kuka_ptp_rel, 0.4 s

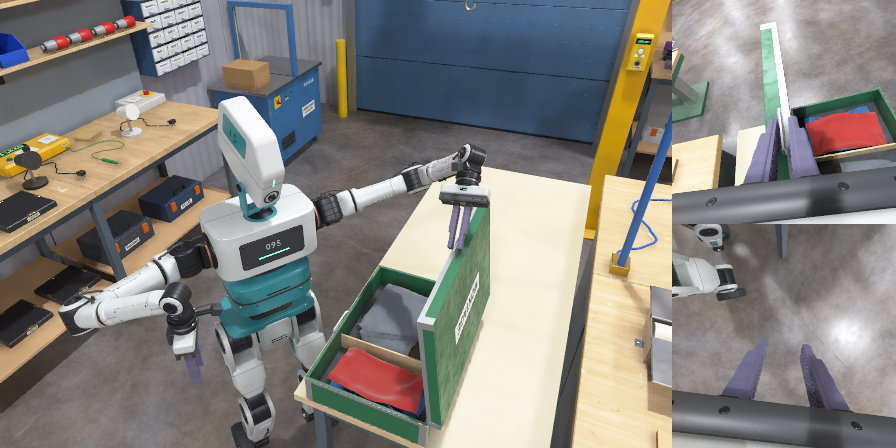R joints 91 76 -69 127 -76 107 -17, 331 -320 267, 0 0 -100, 94 -34 0, 45. L joints 127 74 -89 77 -55 89 -46, 498 389 497, 49 -58 -66, -83 -53 -15, 13. Torso joints 396. Base. Camera 1282 -394 1319, -72 39 -57, 50 87 -4

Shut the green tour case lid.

L: PTP_REL {A1 0.52, A2 1.91, A3 0.52, A4 4.07, A5 -0.91, A6 -1.03, A7 1.52}
L: GRIP(13.4)
